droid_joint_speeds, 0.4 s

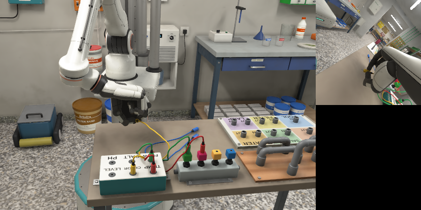R joints 3 28 108 -102 -91 56, 502 157 61, 3 32 -95, -44 85 27, 0, tips 25 52 154, 26 79 157, 9 64 89, -14 61 80, -31 59 72. Torso joints 527. Base. Camera 1348 288 547, -90 -7 -43, -9 100 3

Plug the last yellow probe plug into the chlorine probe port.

[0.07, -0.14, 0.39, 0.65, 0.23, -0.65, 1.00, 0.002, 0.001, -0.001, 0.001, -0.001, -0.001, 0.000, 0.000, 0.000, 0.000, 0.000, 0.000, 0.000, 0.000, 0.000, 0.000, 0.000, 0.000, 0.000]
